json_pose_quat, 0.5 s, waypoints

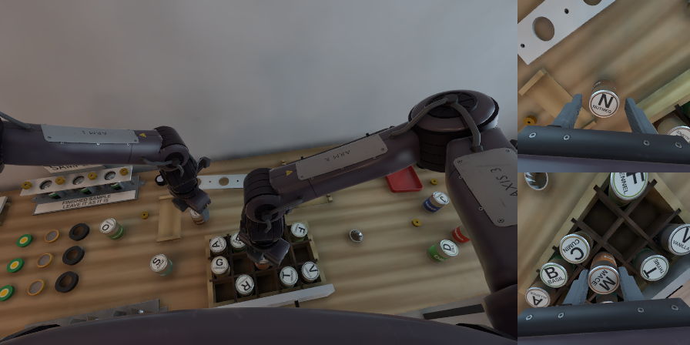R 319 -11 100, 0 0 -100, -57 -82 0, 44. L 460 189 74, -1 0 -100, -57 -82 0, 66. Base. Head 0 55. Camera 129 1 750, 57 0 -82, 0 -100 0
{"right": {"position": [0.319, -0.011, 0.100], "rotation": [0.002, 0.955, -0.297, -0.001], "gripper": 0.044}, "left": {"position": [0.460, 0.189, 0.074], "rotation": [0.001, 0.955, -0.298, -0.003], "gripper": 0.066}, "base": [0.000, 0.000, 0.000], "head": [-0.003, 0.958]}

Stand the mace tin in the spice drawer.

{"right": {"position": [0.319, -0.011, 0.075], "rotation": [0.000, 0.955, -0.298, 0.000], "gripper": 0.035}, "left": {"position": [0.459, 0.190, 0.064], "rotation": [0.000, 0.955, -0.298, -0.003]}, "head": [-0.004, 0.956]}
